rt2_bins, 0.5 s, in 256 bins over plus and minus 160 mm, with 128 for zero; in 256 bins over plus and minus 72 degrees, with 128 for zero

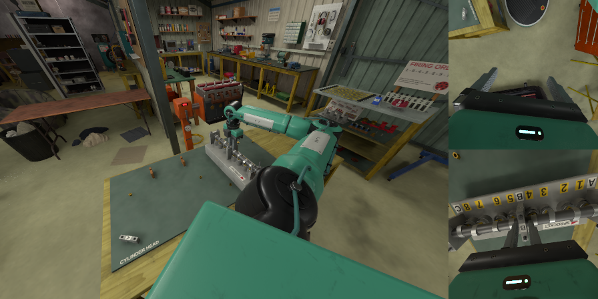R 320 -699 166, -1 -1 -100, -86 51 0, 22. L 378 296 574, -1 0 -100, -57 82 1, 110. Base. Head -66 38. Camera 88 -80 663, 32 -71 -62, -91 -41 0

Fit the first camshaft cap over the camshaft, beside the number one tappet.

0 138 154 159 128 128 144 185 128 128 128 128 128 128 0 128 128 128 128 128
